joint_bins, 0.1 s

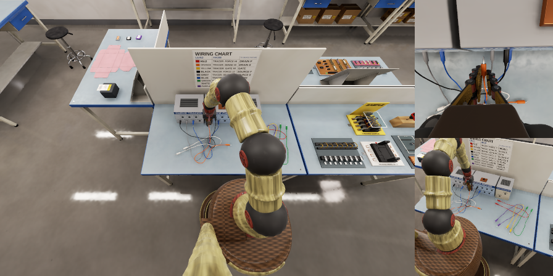R joints -16 42 35 73 -4 23 19, 664 179 101, 12 0 -99, 3 -100 0, 11. Torso joints 413. Base. Head 0 63. Camera 43 195 1084, 45 0 -90, 0 -100 0

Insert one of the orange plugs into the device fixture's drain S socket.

128 130 127 126 128 130 127 1 128 128 128 128 128 128
